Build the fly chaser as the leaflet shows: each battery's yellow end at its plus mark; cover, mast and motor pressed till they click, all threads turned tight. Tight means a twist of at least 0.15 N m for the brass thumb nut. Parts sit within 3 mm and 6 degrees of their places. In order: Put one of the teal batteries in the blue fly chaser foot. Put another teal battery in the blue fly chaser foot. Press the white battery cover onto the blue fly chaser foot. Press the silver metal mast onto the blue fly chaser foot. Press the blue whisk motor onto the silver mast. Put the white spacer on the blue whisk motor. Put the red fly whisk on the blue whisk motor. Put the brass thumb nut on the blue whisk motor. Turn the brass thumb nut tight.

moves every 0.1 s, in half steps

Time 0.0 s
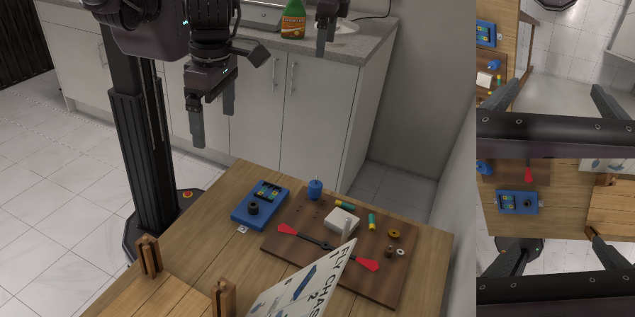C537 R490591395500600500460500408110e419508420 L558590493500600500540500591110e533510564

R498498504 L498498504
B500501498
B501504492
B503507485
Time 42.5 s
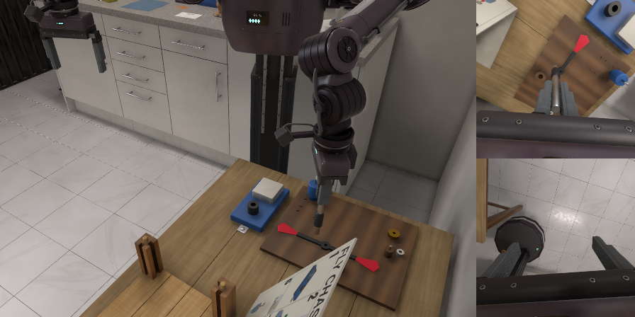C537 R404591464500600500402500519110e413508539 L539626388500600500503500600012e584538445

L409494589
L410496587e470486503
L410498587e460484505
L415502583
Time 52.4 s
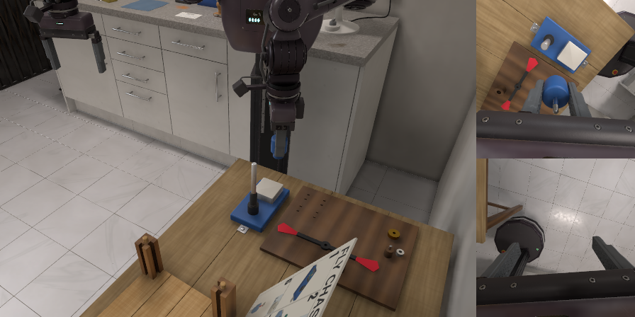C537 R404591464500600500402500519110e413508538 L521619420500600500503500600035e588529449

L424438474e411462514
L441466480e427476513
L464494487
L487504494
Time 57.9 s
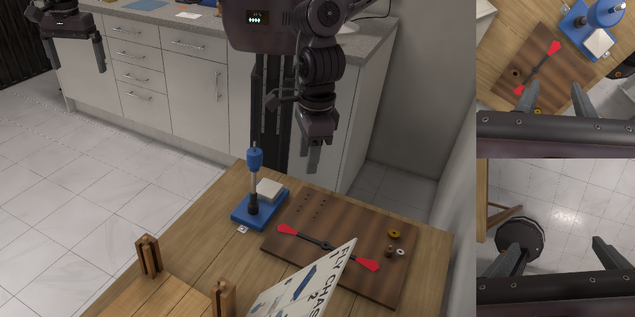C537 R404591464500600500402500519110e413508538 L539621404500600500490500600048e594528450

L600568465500488500500
L601570463500488500500e541550493
L604570462498488499500e543562494
L604570462498488499500e535558497
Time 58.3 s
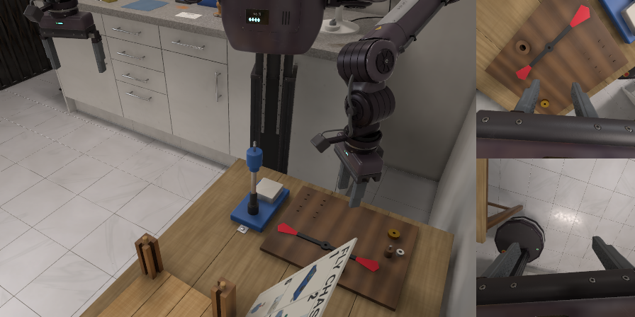C537 R404591464500600500402500519110e413508538 L561636395500600500481500598048e605538449

L602568461500488500500e528562498
L601568463500486500500e517560497
L597566465498488499500e506558496
L575548474498492499500e502548496
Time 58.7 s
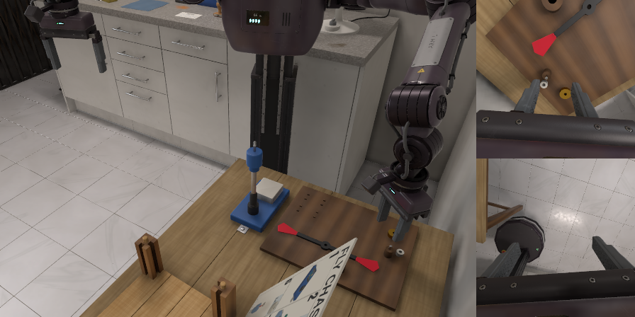C537 R404591464500600500402500519110e413508538 L583652386500600501472499596048e610551449

L548530484497494501500e499532497
L523514494
L506502501500498500500
hold
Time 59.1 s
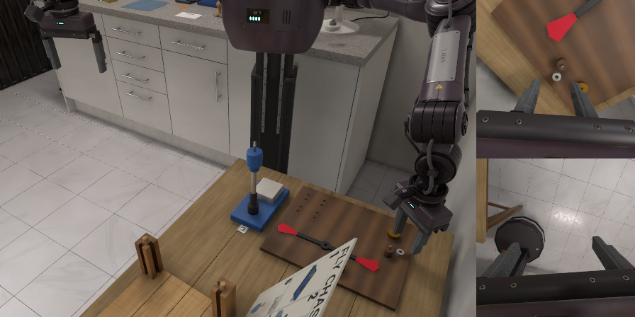C537 R405591464500600500402500519110e413507538 L590656384500600500469500595048e610555449

L499498502
hold
L501498503500500500485
hold
hold
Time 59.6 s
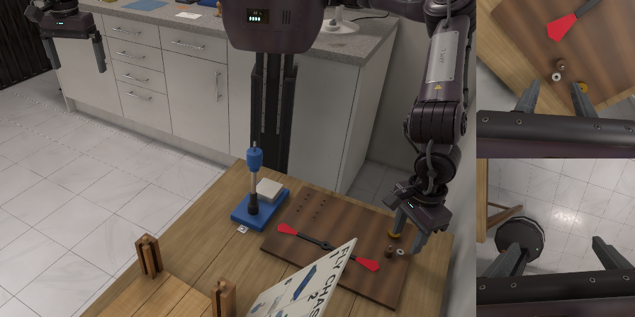C537 R404591464500600500402500519110e413507538 L590656384500600501469499595048e610555449

hold
hold
hold
L501502503
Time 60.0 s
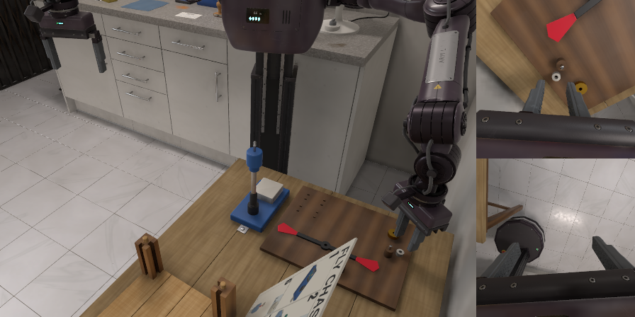C537 R404591464500600500402500519110e413507538 L589656384500600501469499595033e610555449

L499522502
L500542504
L500546504
L501536503
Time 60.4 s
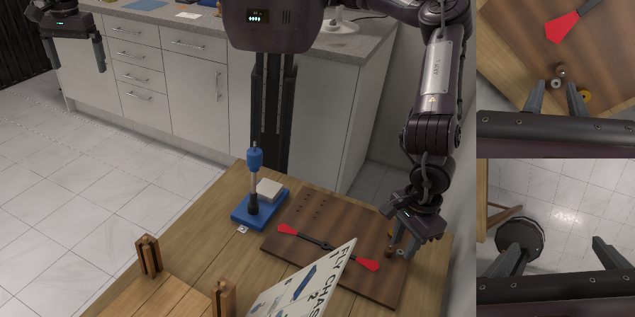C537 R404591464500600500402500519110e413507538 L589664384500600501468499595033e608559448

L500518504
L501504503
hold
hold
